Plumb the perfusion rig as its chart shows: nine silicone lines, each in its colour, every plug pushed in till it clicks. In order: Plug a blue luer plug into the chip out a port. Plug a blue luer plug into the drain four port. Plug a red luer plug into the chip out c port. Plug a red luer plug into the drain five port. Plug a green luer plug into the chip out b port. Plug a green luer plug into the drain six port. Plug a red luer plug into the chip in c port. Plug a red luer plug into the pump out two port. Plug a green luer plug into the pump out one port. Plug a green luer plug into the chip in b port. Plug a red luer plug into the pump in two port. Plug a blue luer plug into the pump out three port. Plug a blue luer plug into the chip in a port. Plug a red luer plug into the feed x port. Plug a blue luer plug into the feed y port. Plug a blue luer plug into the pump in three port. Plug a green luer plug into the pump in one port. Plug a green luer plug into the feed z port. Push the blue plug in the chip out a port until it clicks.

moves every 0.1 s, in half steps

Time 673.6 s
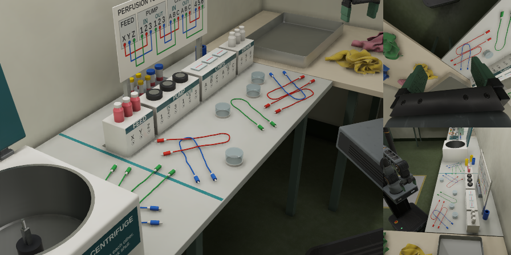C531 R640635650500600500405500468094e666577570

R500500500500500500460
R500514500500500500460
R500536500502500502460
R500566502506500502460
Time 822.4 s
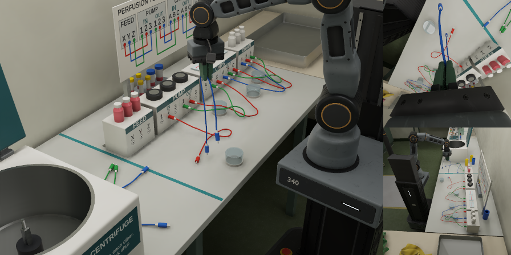C531 R507651570500600500405500470003e582577538

R517500513500502502500
R536500528500506502500
R559498547500518500500
R575500560500528498500
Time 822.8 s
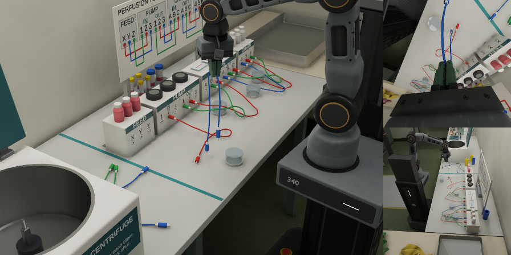C531 R516650577500600500402500479003e586577538

R588500569500538498500
R594500573500546500500
R592500573500550500500
R590502573500552498500
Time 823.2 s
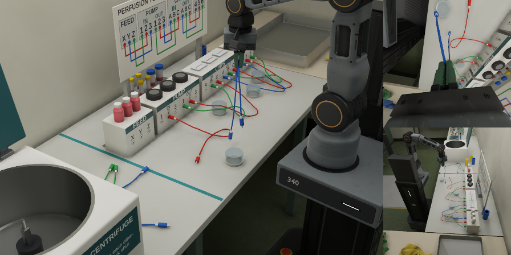C531 R533650590499600499400499507003e593576535

R588506573502554498500
R588516573502556498500
R580534572502554498500
R572556570500550498500
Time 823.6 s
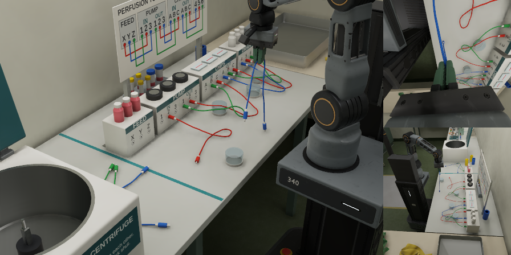C531 R552655607500600500413500549003e593576537

R556578565500544500500
R543590562500540500500
R540592566502528498500
R540586574502514498500
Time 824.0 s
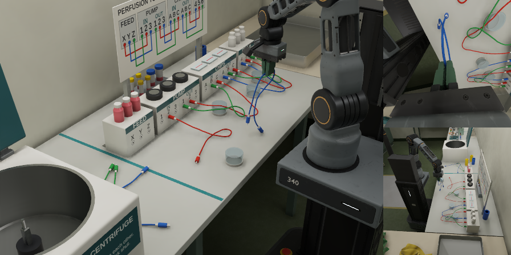C531 R562674620500600500427500568003e588578550

R542584578502506500500
R542582576
R540590568
R535598562
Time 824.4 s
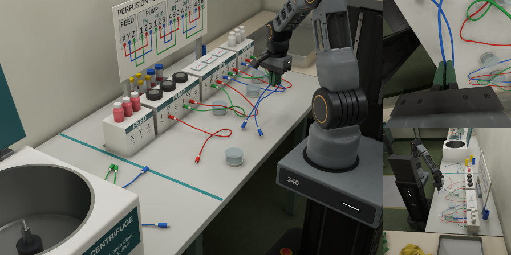C531 R571692635500600500428500569003e586586569

R531604556
R527606549
R522598539
R518586533
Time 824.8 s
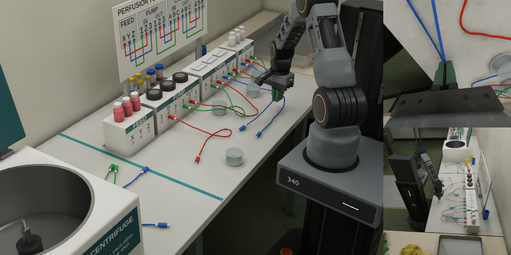C531 R576713644500600500428500569003e586598586

R513566523
R509544516500500500517
R504522508
hold
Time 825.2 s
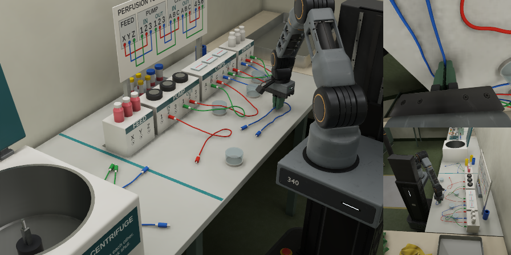C531 R578721647500600500428500569007e586605593

hold
hold
hold
R500496498
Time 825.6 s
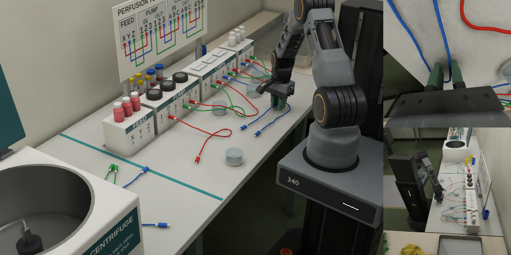C531 R578721647500600500428500569020e586605593

R500480498
R500460500500500500507
R500444500
R500440500
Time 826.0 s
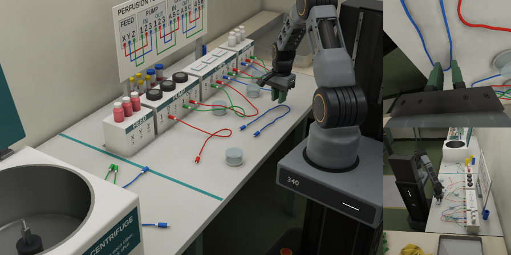C531 R578713647500600500428500569020e587601590

R500458500
hold
hold
hold
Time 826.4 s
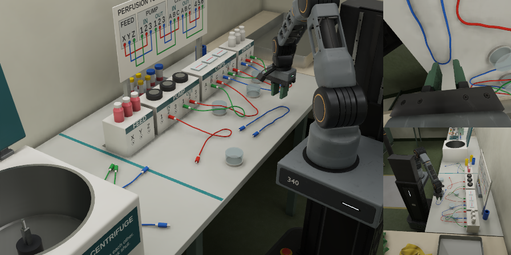C531 R578708647500600500428500569027e587598587

hold
hold
hold
hold
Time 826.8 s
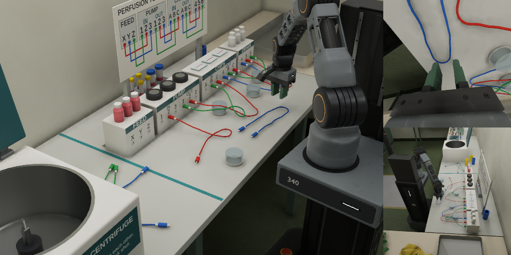C531 R578708647500600500428500569027e587598587

hold
hold
hold
hold
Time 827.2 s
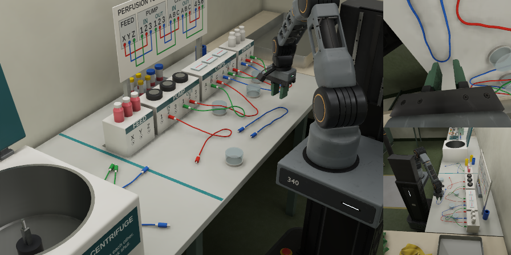C531 R578708647500600500428500569027e587598587

hold
hold
hold
hold
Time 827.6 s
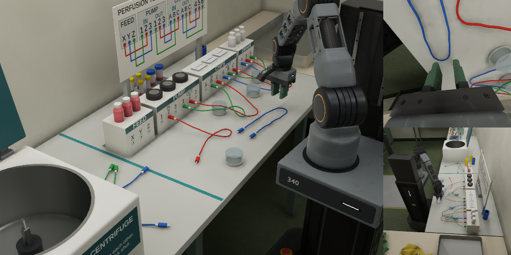C531 R578708647500600500428500569027e587598587

hold
hold
hold
hold
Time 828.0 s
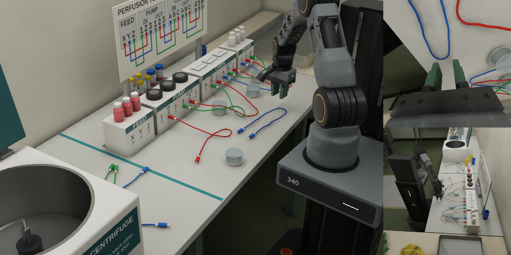C531 R578708647500600500428500569027e587598587

hold
hold
hold
hold
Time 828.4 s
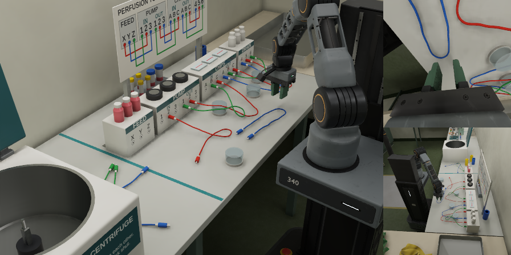C531 R578708647500600500428500569027e587598587

hold
hold
hold
hold
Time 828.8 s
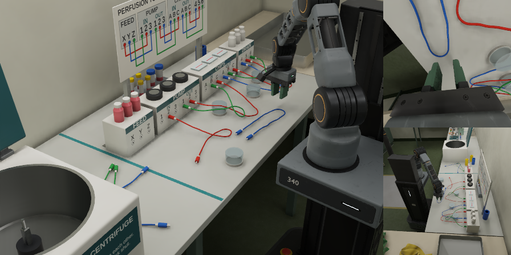C531 R578708647500600500428500569027e587598587

hold
hold
hold
hold
